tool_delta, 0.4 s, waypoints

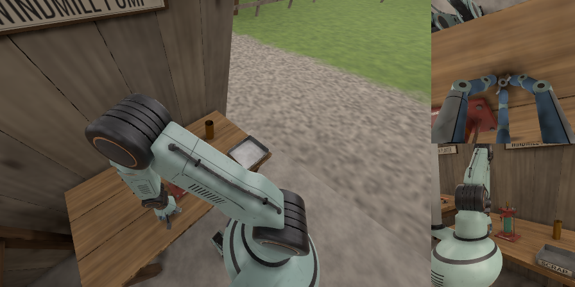R -224 774 169, 0 100 0, -100 0 9, 26, tips 0 -22 146, 18 11 146, -17 10 146. Base. Camera 796, 0 79 61, 100 0 0

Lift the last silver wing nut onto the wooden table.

R479472347500500479520t500491500i509505500m490505500 B500500500
